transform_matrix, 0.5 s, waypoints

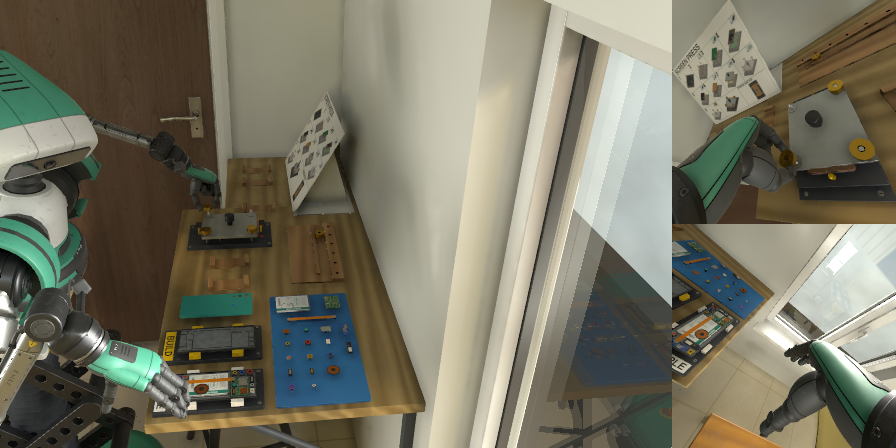R 322 -435 1029, 0 0 -100, 100 0 0, 96, tips 15 -12 123, 21 106 124, 4 106 125, -13 107 122, -28 104 102. L 371 444 927, 1 0 -100, -94 -34 0, 11, tips 15 -29 124, 15 -65 125, 7 -45 63, -10 -42 56, -22 -42 51. Base. Camera 507 -1190 1761, 13 87 -48, 99 -13 3
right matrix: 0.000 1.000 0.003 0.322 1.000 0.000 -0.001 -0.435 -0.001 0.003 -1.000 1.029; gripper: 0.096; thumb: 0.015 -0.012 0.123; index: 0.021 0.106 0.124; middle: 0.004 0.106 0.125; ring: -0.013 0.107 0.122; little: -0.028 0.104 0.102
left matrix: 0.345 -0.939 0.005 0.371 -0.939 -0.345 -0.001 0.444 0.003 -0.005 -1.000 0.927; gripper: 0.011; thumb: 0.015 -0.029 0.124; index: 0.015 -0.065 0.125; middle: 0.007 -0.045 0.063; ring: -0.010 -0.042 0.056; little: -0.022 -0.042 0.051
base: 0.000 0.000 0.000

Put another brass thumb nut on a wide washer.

right matrix: 0.000 1.000 0.000 0.322 1.000 0.000 0.000 -0.435 0.000 0.000 -1.000 1.029
left matrix: 0.345 -0.938 0.005 0.372 -0.938 -0.345 -0.002 0.445 0.004 -0.004 -1.000 0.919; gripper: 0.000; thumb: 0.016 -0.040 0.122; index: 0.016 -0.055 0.122; ring: -0.011 -0.043 0.056; little: -0.021 -0.041 0.052
